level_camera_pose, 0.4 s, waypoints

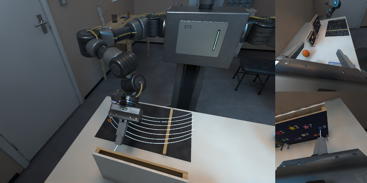R -79 431 279, -25 58 -78, -95 0 30, 0. L 506 298 226, -91 41 -1, 18 43 89, 110. Base. Camera 529, -2 62 78, 100 4 0
R480608320475558422405500530000 L627574307409541499518543589110 B500500500

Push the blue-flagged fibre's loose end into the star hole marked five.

R479609317
